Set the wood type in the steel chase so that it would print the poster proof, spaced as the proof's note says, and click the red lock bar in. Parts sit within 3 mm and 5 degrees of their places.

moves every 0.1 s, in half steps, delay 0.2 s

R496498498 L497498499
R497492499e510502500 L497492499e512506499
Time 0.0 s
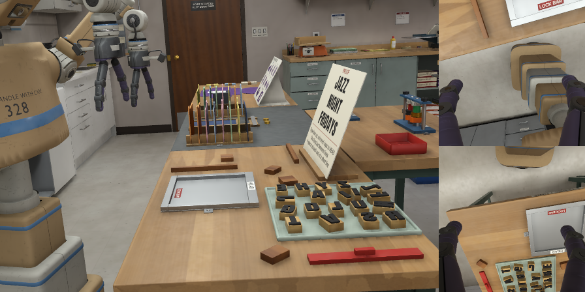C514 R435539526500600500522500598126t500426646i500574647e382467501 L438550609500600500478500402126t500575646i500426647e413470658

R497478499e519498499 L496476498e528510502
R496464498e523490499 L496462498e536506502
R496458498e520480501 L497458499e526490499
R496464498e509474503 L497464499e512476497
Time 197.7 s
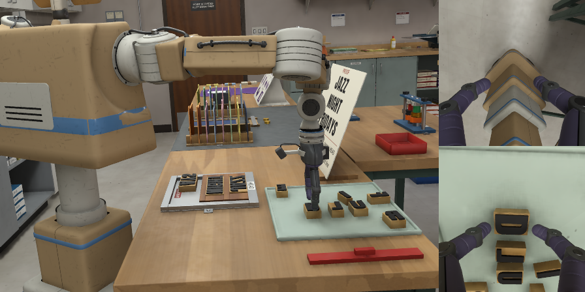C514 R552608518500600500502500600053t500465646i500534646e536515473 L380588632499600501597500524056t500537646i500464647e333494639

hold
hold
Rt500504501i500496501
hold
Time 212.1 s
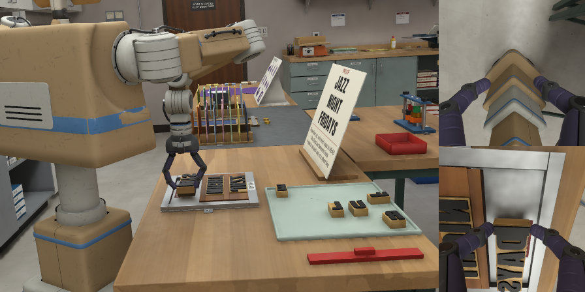C514 R471607561500600499400500501045t500469646i500531646e516510553 L379588632500600500597500524056t500537646i500464647e333494639

hold
hold
hold
Rt500506499i500491498
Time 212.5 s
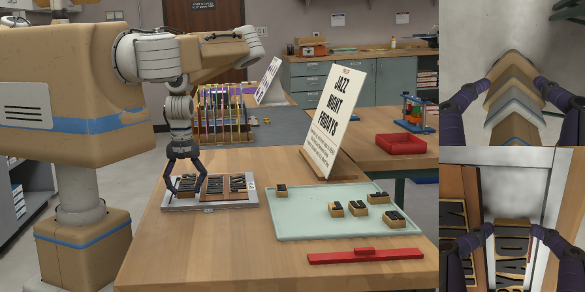C514 R471610561500600499400500501045t500469646i500531646e515513553 L379588632500600500597500524056t500537646i500464647e333494639

Rt500499500i500499500
Rt500498500i500502500
Rt500497500i500503500
hold
R501498497
R501486497
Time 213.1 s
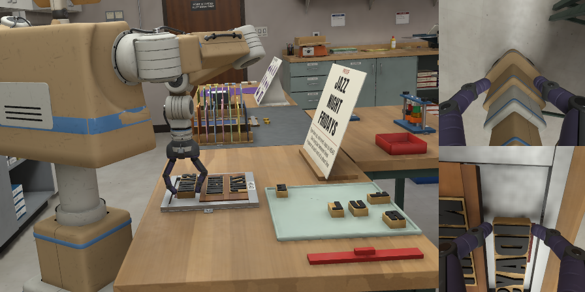C514 R470610561500600500400500501051t500466646i500534646e515513554 L379588632500600500597500524056t500537646i500464647e333494639

R501468497t500499500
R514458493500502500500
R541462486500508500500t500499500i500501500
R573472476500516500500
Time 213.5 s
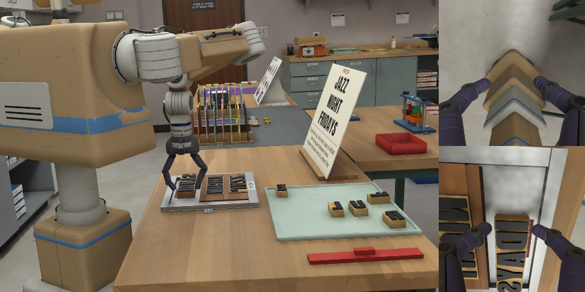C514 R471606561500600500400500501052t500465646i500534646e516510553 L379588632500600500597500524056t500537646i500464647e333494639

R604484468500522500500
R623492460500526500500e577488375
R630494457500530500500e564494364
R628494453500530500500e545498367
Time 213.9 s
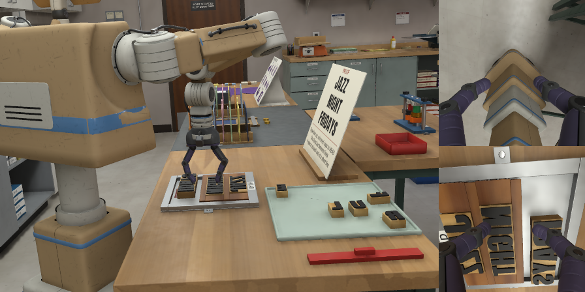C514 R492601556499600500401499517053t500465646i500535646e532505532 L379588632500600500597500524056t500537646i500464647e333494639

R624494451501530497500
R619494450501532497500
R613496449499532498500
R606496449499530498500
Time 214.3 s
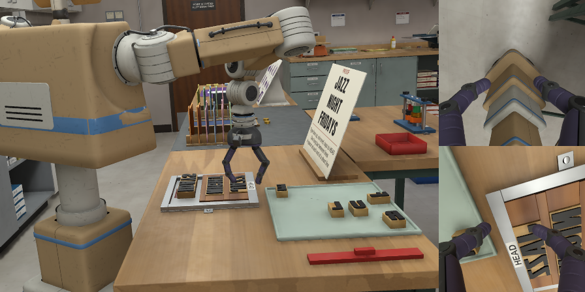C514 R516600547499600501407499536053t500465646i500535646e539505510 L379588632500600501597500524056t500537646i500464647e333494639

R603496449499530498500
R598494448501532497500
R592494447499532496500
R585496444498530497500
